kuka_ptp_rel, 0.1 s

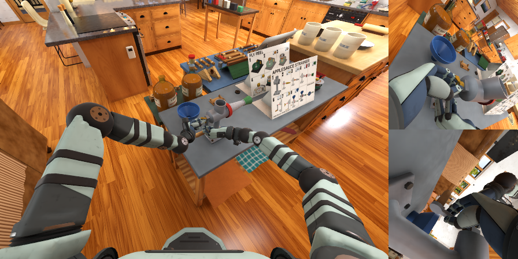R joints 55 37 111 71 21 -31 152, 624 -67 102, 83 50 -26, -51 86 3, 4, tips 12 31 105, 19 47 105, 5 48 105, -8 37 47. L joints 104 9 37 96 -10 48 64, 611 -48 168, 51 -86 -2, -73 -45 52, 2, tips 16 -32 103, 18 -52 105, 4 -41 103, -8 -36 47. Torso joints 749. Base. Head 0 50. Camera 132 -2 677, 64 0 -77, 0 -100 0

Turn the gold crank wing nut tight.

R: GRIP(0.0)
L: PTP_REL {A1 0.07, A2 -0.20, A3 -0.29, A4 0.03, A5 -0.38, A6 0.16, A7 -0.36}
L: GRIP(0.0)
L: SET_index({index_x 0.5, index_y -1.5, index_z 1.0})
